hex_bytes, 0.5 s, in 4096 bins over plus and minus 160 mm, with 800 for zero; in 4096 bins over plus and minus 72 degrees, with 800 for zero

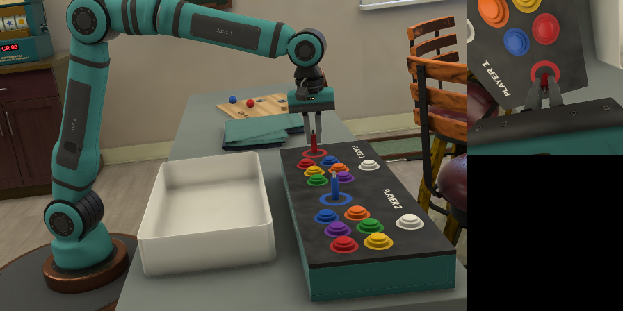R 154 385 1208, 0 100 0, -99 0 14, 13. Base. Camera 1238, -4 32 95, 99 12 0

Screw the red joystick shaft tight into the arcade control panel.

8047FD7F57F5808E78FFE800800800
